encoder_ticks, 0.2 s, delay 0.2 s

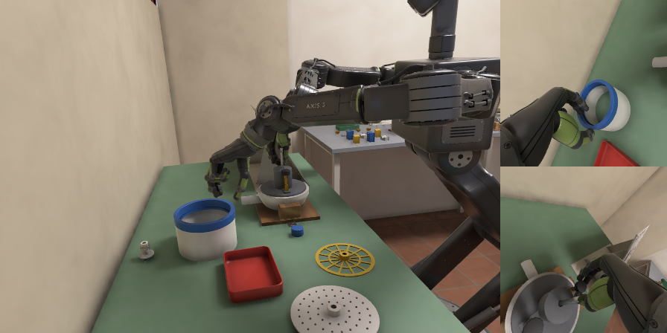R joints 100 -1 -101 81 74 -106 133, 497 20 145, 0 1 -100, 60 -80 -1, 20, tips 14 28 124, 24 63 126, 7 64 125, -10 40 66, -21 39 59. L joints 101 50 -105 85 72 -46 17, 634 288 153, 16 19 -97, -91 40 -7, 35, tips 15 -22 124, 24 -72 125, 6 -71 126, -10 -40 66, -22 -39 60. Torso joints 398. Base. Camera 535 1030 457, 5 -95 -31, -100 -3 -7
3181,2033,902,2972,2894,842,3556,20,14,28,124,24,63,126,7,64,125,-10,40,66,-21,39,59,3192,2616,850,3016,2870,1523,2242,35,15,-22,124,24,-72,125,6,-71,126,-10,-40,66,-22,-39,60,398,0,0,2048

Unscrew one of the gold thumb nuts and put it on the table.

3194,2119,896,3112,2806,970,3361,3,17,50,117,22,52,122,6,55,121,-10,40,61,-21,39,56,3192,2615,850,3016,2870,1523,2243,35,15,-22,124,24,-72,125,6,-72,126,-10,-40,66,-21,-39,59,398,0,0,2048
